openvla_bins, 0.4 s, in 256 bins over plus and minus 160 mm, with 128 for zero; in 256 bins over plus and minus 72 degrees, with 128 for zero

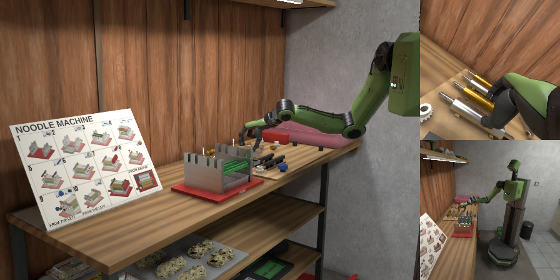R 159 23 1696, -21 90 37, -76 -39 52, 40, tips 15 19 125, 24 75 125, 7 75 126, -10 41 66. Base. Camera 469, 0 -98 -22

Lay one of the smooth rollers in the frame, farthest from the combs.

128 157 136 125 128 125 107 128 128 128 128 128 128 128 128 128 128 128 128 128 128 128
